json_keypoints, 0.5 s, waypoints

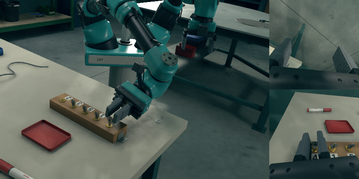R 880 -192 919, 63 -75 -19, -70 -66 27, 16. L 551 169 1007, 0 0 -100, 27 96 0, 94. Camera 1447 -294 1289, -86 23 -45, 20 97 12
{"right": {"points": [804.3, -102.2, 941.8, 892.9, -180.3, 913.7, 867.5, -204.1, 923.5]}, "left": {"points": [550.5, 169.5, 1127.4, 565.9, 224.4, 1007.4, 535.2, 114.6, 1007.5]}}

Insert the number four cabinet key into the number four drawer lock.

{"right": {"points": [807.6, -103.6, 940.8, 891.0, -183.7, 905.5, 870.7, -203.1, 913.3]}, "left": {"points": [550.6, 169.6, 1127.5, 566.0, 224.4, 1007.5, 535.4, 114.6, 1007.5]}}
